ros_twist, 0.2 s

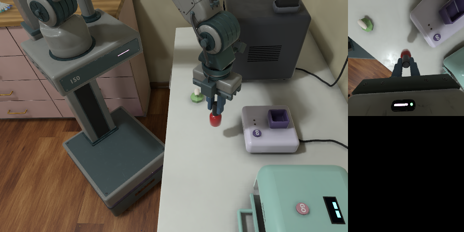R 609 143 139, 1 1 -100, 99 15 1, 18. Camera 921 -225 660, -53 39 -75, 66 74 -9

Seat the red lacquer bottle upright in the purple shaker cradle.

twist: {linear: {x: 0.130, y: 0.162, z: 0.133}, angular: {x: 0.02, y: 0.00, z: -1.21}}
gripper: {position: 0.000}
